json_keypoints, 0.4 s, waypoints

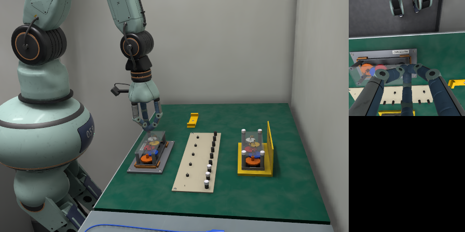R 283 -73 72, 0 0 -100, 67 74 0, 0, tips 0 -5 146, 7 5 146, -7 5 146. Base. Camera 426 -980 475, -6 92 -38, 100 3 -8
{"arm": {"points": [282.8, -72.2, 191.6, 276.3, -80.0, 71.6, 289.8, -65.2, 71.6], "thumb": [0.0, -5.0, 146.3], "index": [6.5, 4.7, 146.4], "middle": [-6.6, 4.7, 145.9]}, "base": [0.0, 0.0, 0.000]}

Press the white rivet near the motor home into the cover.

{"arm": {"points": [284.4, -72.4, 183.7, 277.2, -79.9, 63.7, 290.7, -65.1, 63.7], "thumb": [0.0, -0.4, 143.2], "index": [-1.0, -1.2, 141.9], "middle": [0.9, -0.2, 141.9]}, "base": [-0.1, 0.2, 0.000]}
